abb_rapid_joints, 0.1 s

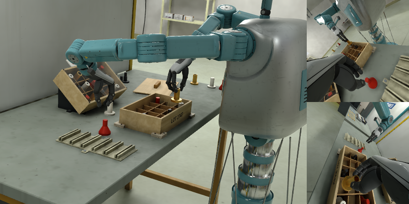R joints 106 6 -107 110 69 -45 45, 353 113 144, -2 -5 -100, 33 94 -5, 16, tips 15 31 124, 24 61 125, 6 63 125. L joints 97 68 -103 61 132 -90 -110, 439 470 133, 0 0 -100, 17 99 0, 15, tips 15 -31 125, 23 -62 125, 7 -62 125. Torso joints 310. Base. Camera -604 1565 628, 57 -76 -30, -78 -61 8
T_ROB_R: MoveAbsJ [106.4,6.2,-107.1,110.4,68.7,-44.7,45.1], vmax, fine, tool0;
T_ROB_R: g_MoveTo 16.0;
T_ROB_R: Set_thumb [15.0,31.0,124.2];
T_ROB_R: Set_index [24.1,61.0,125.5];
T_ROB_R: Set_middle [6.4,63.0,124.9];
T_ROB_L: MoveAbsJ [96.5,67.8,-102.9,61.5,131.6,-90.4,-110.4], vmax, fine, tool0;
T_ROB_L: g_MoveTo 15.5;
T_ROB_L: Set_thumb [14.6,-31.1,124.6];
T_ROB_L: Set_index [23.4,-61.7,125.4];
T_ROB_L: Set_middle [6.6,-61.6,125.1];
Set_torso [310.3];
Set_base [0.0,0.0,0.0];

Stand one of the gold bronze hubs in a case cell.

T_ROB_R: MoveAbsJ [106.2,6.2,-107.2,110.4,68.5,-44.6,45.1], vmax, fine, tool0;
T_ROB_R: g_MoveTo 1.3;
T_ROB_R: Set_thumb [17.0,46.0,120.0];
T_ROB_R: Set_index [22.0,52.5,122.5];
T_ROB_R: Set_middle [5.8,56.4,122.1];
T_ROB_L: g_MoveTo 15.8;
T_ROB_L: Set_thumb [14.6,-31.2,124.6];
T_ROB_L: Set_index [23.5,-61.7,124.7];
T_ROB_L: Set_middle [6.5,-61.7,125.1];
Set_base [0.0,0.1,0.0];
